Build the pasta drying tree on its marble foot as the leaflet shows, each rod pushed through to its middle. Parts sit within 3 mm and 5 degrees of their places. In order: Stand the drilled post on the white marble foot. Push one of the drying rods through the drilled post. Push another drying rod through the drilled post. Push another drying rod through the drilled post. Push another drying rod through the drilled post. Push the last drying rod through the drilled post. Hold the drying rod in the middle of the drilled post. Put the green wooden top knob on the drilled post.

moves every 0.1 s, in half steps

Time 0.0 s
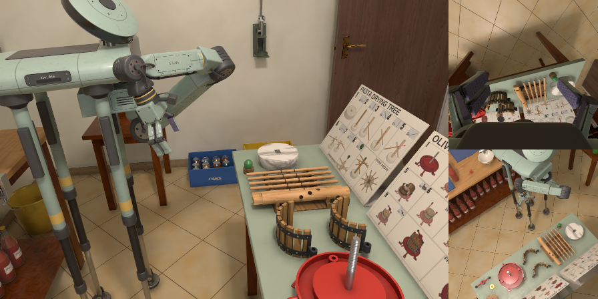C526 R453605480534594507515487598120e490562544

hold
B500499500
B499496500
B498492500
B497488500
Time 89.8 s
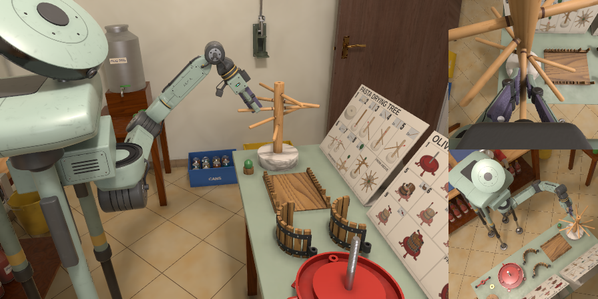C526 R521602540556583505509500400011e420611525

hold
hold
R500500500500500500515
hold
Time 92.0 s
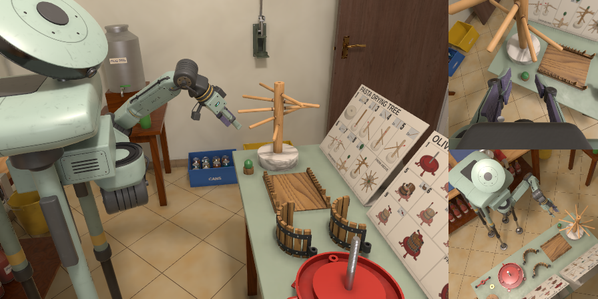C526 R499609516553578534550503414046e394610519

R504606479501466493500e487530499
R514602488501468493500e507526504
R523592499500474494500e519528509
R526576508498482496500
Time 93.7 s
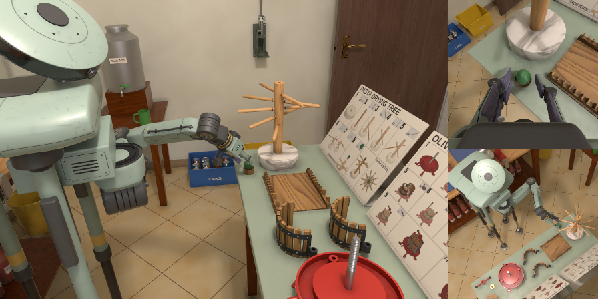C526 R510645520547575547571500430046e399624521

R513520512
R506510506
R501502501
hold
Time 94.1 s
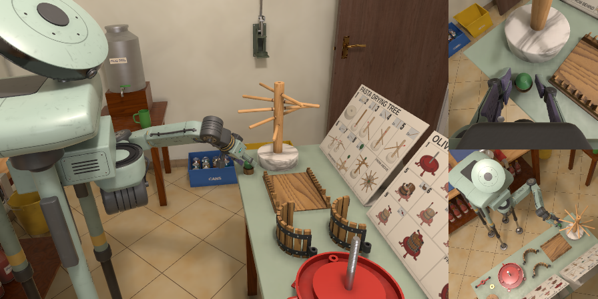C526 R512648522547575547571500430046e400625521

R500500500500500500460
R500500500500500500460
R500500500500500500460
R500500500500500500460
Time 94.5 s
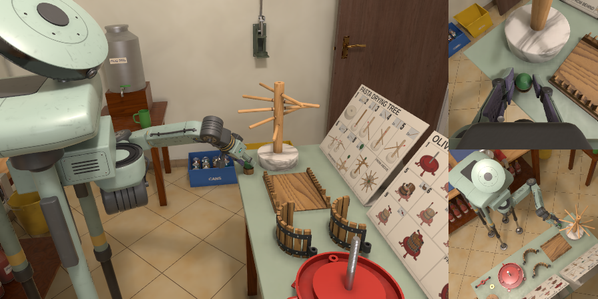C526 R512648522547574547571500430032e400625521

hold
hold
hold
hold
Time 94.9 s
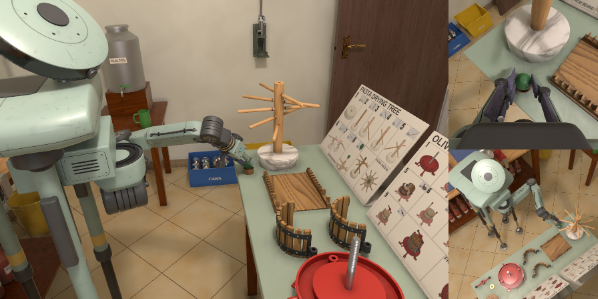C526 R512648522547574547571500430030e400625521

R500484500
R500466500
R500456500e504472504
R497454497e506468503
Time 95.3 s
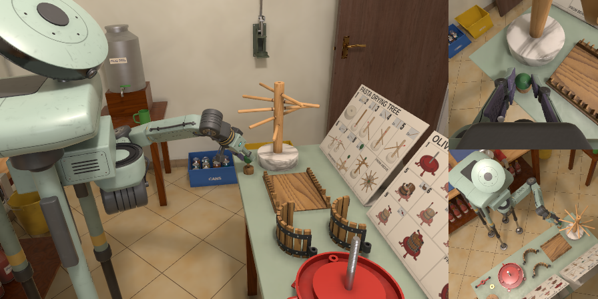C526 R512641522547575547571500430030e401622521

R491444483499502501500e503464503
R482430466
R475416451499502501500
R473410444499504501500e510440498
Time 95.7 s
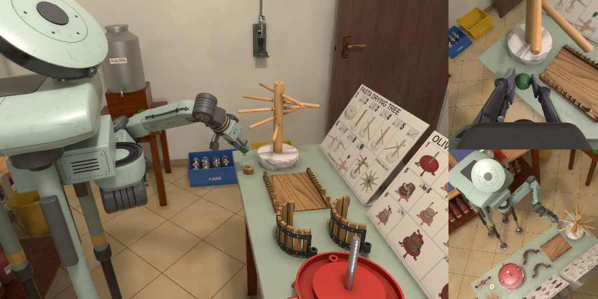C526 R507626514547575546570500429030e402614522

R480402451499504501500e510432498
R488394464499504501500e514424494
R505390486499504501500e508408486
R518388504499504499500e509410481
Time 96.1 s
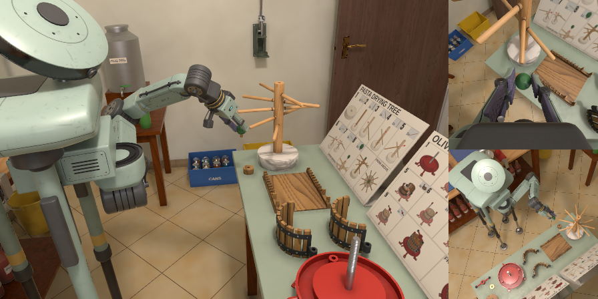C526 R506606508548576544568500427030e404597520

R533394523500502497500e527430487
R542402537e541448492
R552408550e548454493
R558414555503502497500e556460493
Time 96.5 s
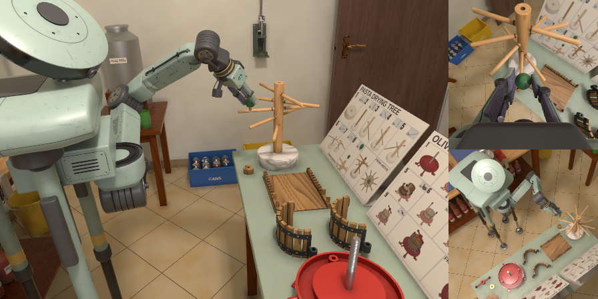C526 R514585515549576543567499426030e412584518

R564422561e566472497
R567430563
R571440568504498498500
R572446569
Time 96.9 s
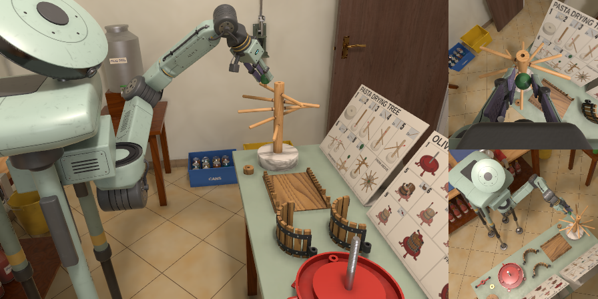C526 R530568530549576543567499425030e427577516

R574458567504498498500e569472480
R567476561e563480483
R543498541504498498500e538496492
R522516521e511508503
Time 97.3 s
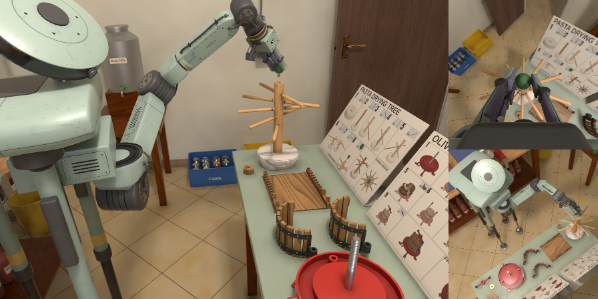C526 R541564540549575544567500426030e440573512

R507520507
R503514503
R501508501
R499506501
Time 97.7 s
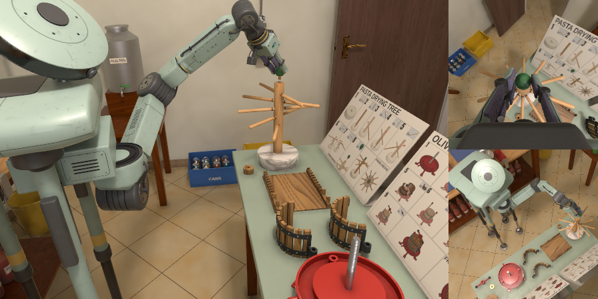C526 R542567541549575545567500426030e439575513

hold
hold
hold
R500506500
R500514500
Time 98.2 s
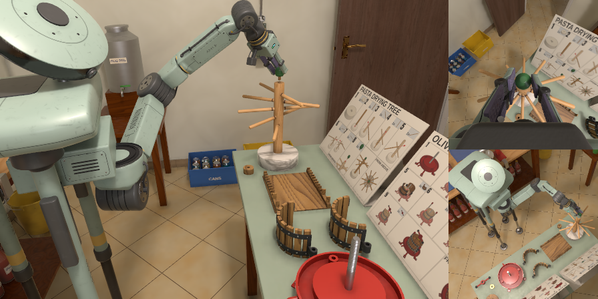C526 R542568541549575545567500426030e439575514

R500518500
R500514500
R500508500
hold
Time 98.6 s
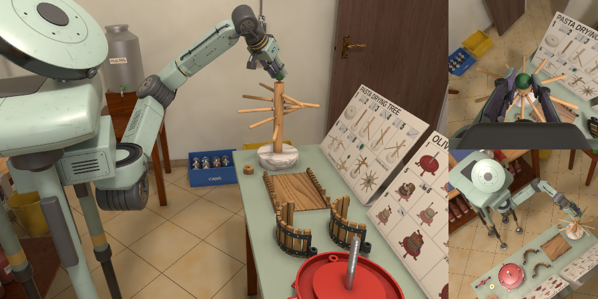C526 R542571541549575545567500426030e438577515

hold
hold
R500506500
R500512500
R500514500
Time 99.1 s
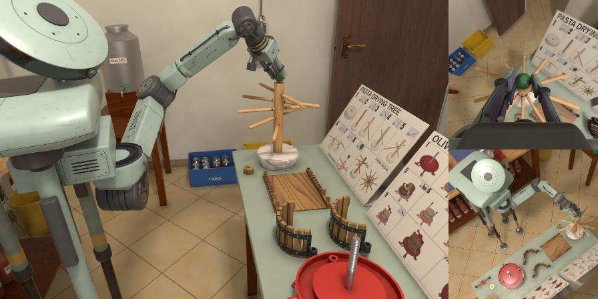C526 R542572541549575545567500426030e438578515

R500512500
R500508500
hold
hold
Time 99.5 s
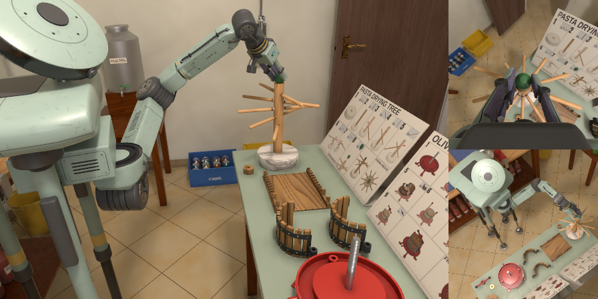C526 R542574541549574545567500426030e437579516

R500502500500500500520
hold
hold
hold
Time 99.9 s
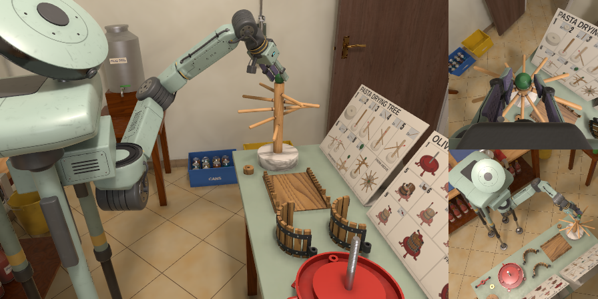C526 R542574541549574545567500426045e437579516

hold
hold
R496492496
R487480488
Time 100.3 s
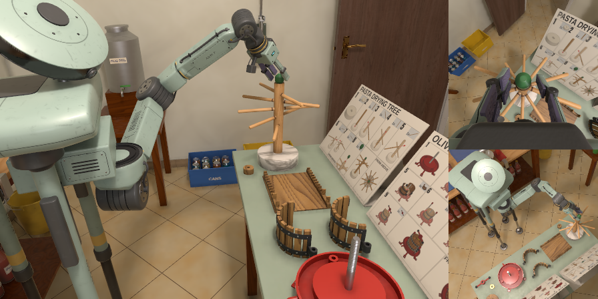C526 R542573540549574545567500426050e437579516

R478466479500500500520e488478492
R472460474e486472489
R467452471e486470486
R462444467e487470485
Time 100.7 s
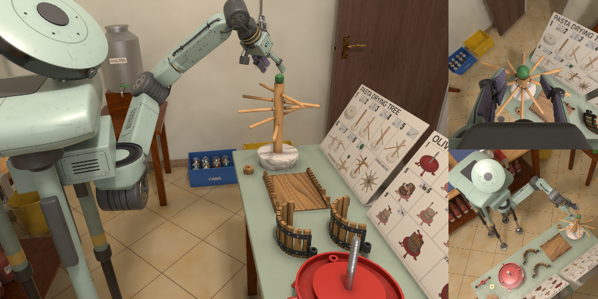C526 R535564534549574545567500426069e434574514

R465444467e494474486
R471454472e506488494
R481472482e511500500
R491488495
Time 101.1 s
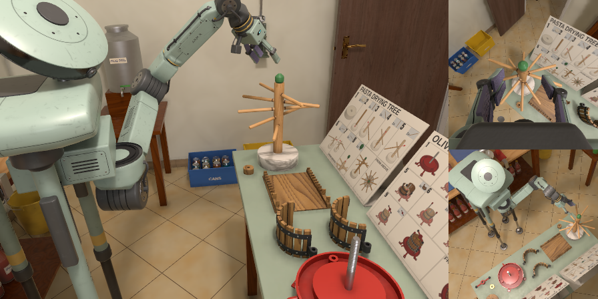C526 R530555529549574545567500426070e434571512

R499498499
hold
hold
hold
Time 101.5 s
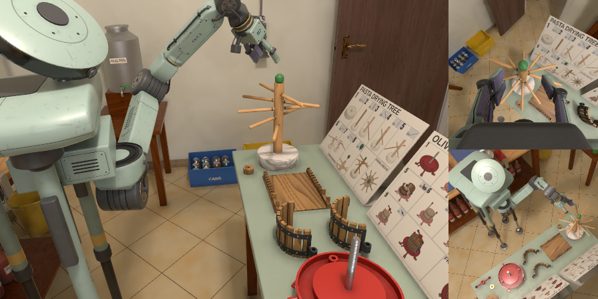C526 R530555529549574545567500426070e434571512

hold
hold
hold
hold
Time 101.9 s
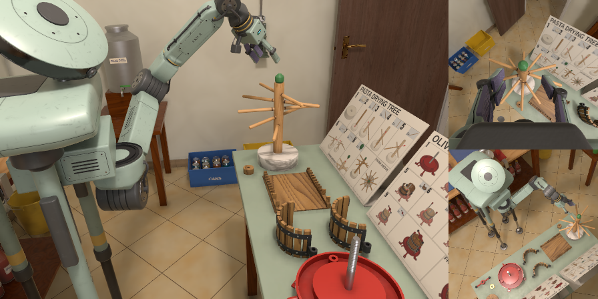C526 R530555529549574545567500426070e434571512

hold
hold
hold
hold
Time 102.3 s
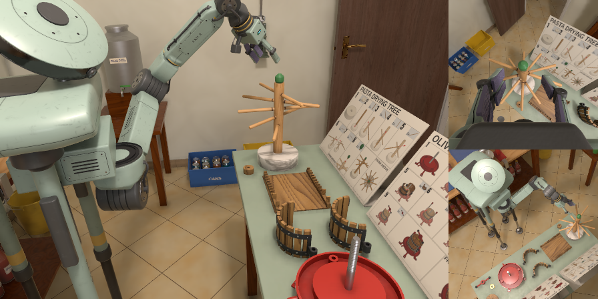C526 R530555529549574545567500426070e434571512

done
